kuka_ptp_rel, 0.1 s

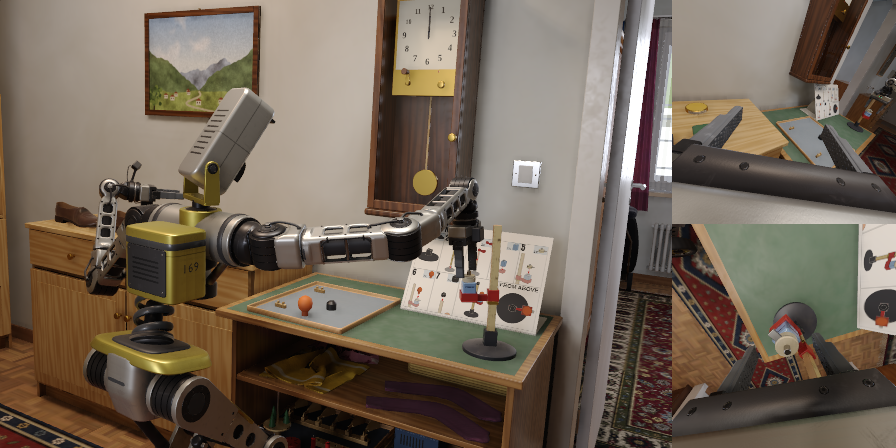R joints 105 66 -85 65 -98 106 -94, 469 -529 218, 6 -9 -99, 100 3 6, 76. L joints 1 43 68 119 -70 88 -21, 325 416 327, 83 -56 -7, -56 -83 4, 110. Torso joints 237. Base. Camera -973 -1100 570, 81 56 -16, 57 -82 4

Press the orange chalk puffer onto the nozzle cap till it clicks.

R: PTP_REL {A1 -0.49, A2 0.91, A3 1.10, A4 4.54, A5 2.08, A6 0.62, A7 6.57}
